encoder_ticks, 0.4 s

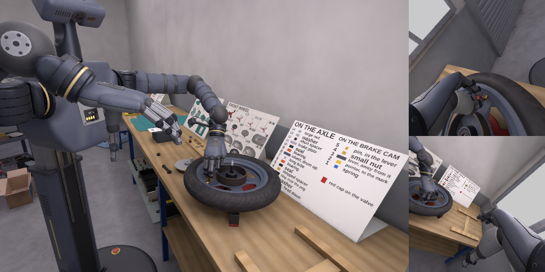R joints 84 79 -59 126 91 -60 15, 470 -241 367, 21 15 -97, 79 55 26, 96, tips 15 -11 124, 21 103 125, 4 105 126, -13 105 122, -28 103 103. L joints 86 49 -103 103 106 -44 -37, 491 120 122, 0 1 -100, -16 99 1, 3, tips 16 -38 124, 24 -56 125, 7 -55 125, -11 -43 56, -22 -42 51. Torso joints 715. Base. Camera 694 -568 523, -29 89 -34, 95 32 2
3001,2946,1372,3482,3083,1366,2223,96,15,-11,124,21,103,125,4,105,126,-13,105,122,-28,103,103,3032,2601,882,3219,3255,1547,1624,3,16,-38,124,24,-56,125,7,-55,125,-11,-43,56,-22,-42,51,715,0,0,2048

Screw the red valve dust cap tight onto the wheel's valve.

3002,2947,1373,3482,3084,1365,2223,96,15,-11,123,21,105,125,4,105,126,-13,106,122,-27,103,103,2953,2475,1014,3008,3406,1187,1090,0,16,-45,122,23,-51,124,6,-52,123,-11,-43,56,-22,-41,52,714,0,0,2048
